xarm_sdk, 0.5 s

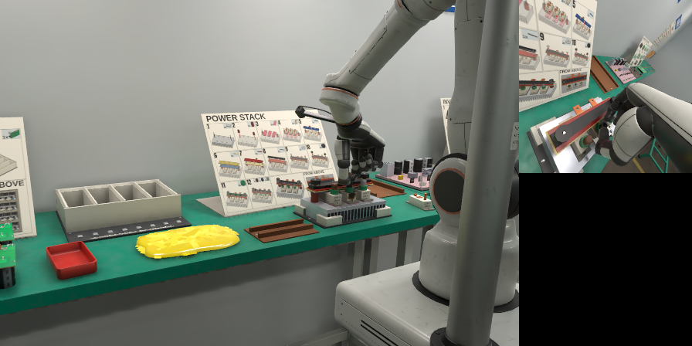R 534 -144 94, 1 -4 -100, 46 -89 4, 5, tips 24 48 155, 25 86 157, 9 62 106, -14 57 94, -30 56 85. Base. Camera -399 670 398, 85 -48 -22, -49 -87 2
arm.set_servo_cartesian([534.2, -144.2, 93.6, 177.5, 0.5, 27.1])
arm.set_gripper_position(33)
arm.move_thumb(24.5, 47.5, 154.8)
arm.move_index(25.3, 86.2, 156.6)
arm.move_middle(8.8, 61.9, 105.7)
arm.move_ring(-14.0, 56.9, 94.1)
arm.move_little(-30.3, 55.5, 85.0)
base.move(0.0, 0.0, 0.0)

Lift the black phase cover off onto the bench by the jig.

arm.set_servo_cartesian([534.0, -144.1, 93.8, 177.5, 0.5, 27.1])
arm.set_gripper_position(0)
arm.move_thumb(24.5, 53.5, 154.8)
arm.move_index(26.4, 79.1, 156.8)
arm.move_middle(8.6, 61.9, 106.0)
arm.move_ring(-14.1, 56.8, 94.2)
arm.move_little(-29.9, 55.5, 85.2)
